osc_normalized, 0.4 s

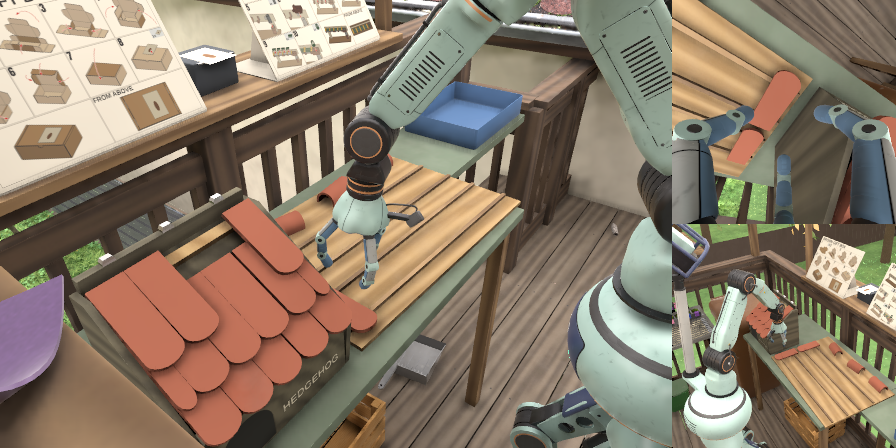R 446 93 149, 11 8 -99, 27 96 11, 77, tips 0 -46 146, 41 23 146, -40 23 146. Base. Camera 166 743 728, 36 -74 -57, -91 -40 -4

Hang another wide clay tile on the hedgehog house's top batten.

[-0.035, 0.008, -0.277, -0.090, 0.088, 0.442, -0.09, 0.000, 0.000, 0.000, 0.000, 0.000, 0.000, 0.000, 0.000, 0.000, 0.000, 0.000, 0.000]
